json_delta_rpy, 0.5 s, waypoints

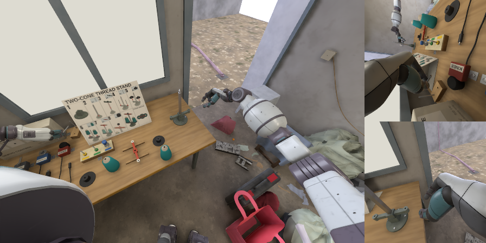R 799 -3 133, -18 65 -74, 96 27 0, 21, tips 22 30 153, 23 87 154, 9 54 93. L 391 799 111, 62 12 -77, -19 98 0, 0, tips 21 -49 153, 24 -69 155, 8 -56 78. Base. Camera 117 15 752, 61 13 -78, 20 -98 0

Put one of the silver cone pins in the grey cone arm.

{"right": {"position": {"x": 0.0, "y": 0.1, "z": 0.0}, "grip": 0.18, "thumb": {"thumb_x": 0.1, "thumb_y": -0.2, "thumb_z": 0.0}, "index": {"index_x": -0.3, "index_y": -0.7, "index_z": 0.0}, "middle": {"middle_x": 0.0, "middle_y": 0.1, "middle_z": 0.2}}, "left": {"position": {"x": -26.6, "y": -31.9, "z": 85.6}, "rotation": {"roll": -0.3, "pitch": 0.9, "yaw": 0.6}, "thumb": {"thumb_x": 1.2, "thumb_y": -7.9, "thumb_z": -2.4}, "index": {"index_x": 0.8, "index_y": 7.9, "index_z": -2.1}, "middle": {"middle_x": 0.0, "middle_y": 0.0, "middle_z": -0.2}}, "base": {"forward": -0.1, "left": 0.0, "turn_left": 0.0}}
